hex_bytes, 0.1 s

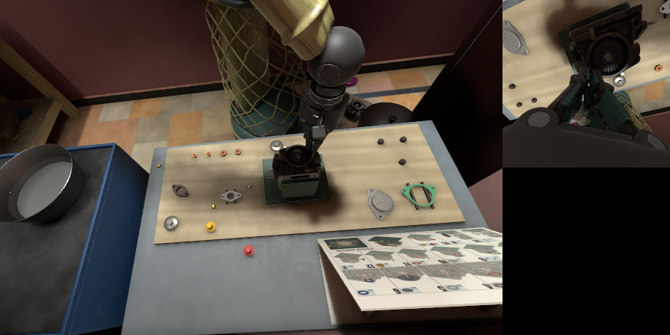R 107 493 336, 0 100 0, -85 0 53, 4. Camera 670, -9 87 48, 99 10 0

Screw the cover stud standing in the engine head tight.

8017E18007F87FFA5FFFF
